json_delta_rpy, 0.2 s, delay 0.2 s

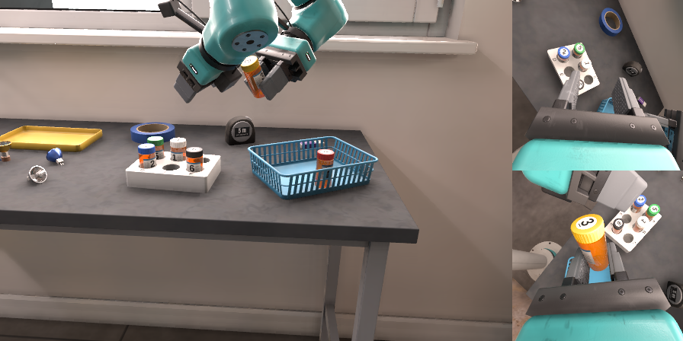R 737 -21 191, -7 76 -65, 99 14 6, 31. L 767 90 202, 80 1 -60, 24 -92 30, 54. Camera 110 393 335, 77 -50 -38, -54 -84 2

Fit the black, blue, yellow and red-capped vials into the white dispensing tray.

{"right": {"position": {"x": 1.7, "y": 7.9, "z": -15.0}, "rotation": {"roll": 0.3, "pitch": 0.2, "yaw": 0.1}, "grip": 0.22}, "left": {"position": {"x": -11.5, "y": -10.1, "z": 11.0}, "rotation": {"roll": -2.0, "pitch": -0.1, "yaw": -2.7}}}
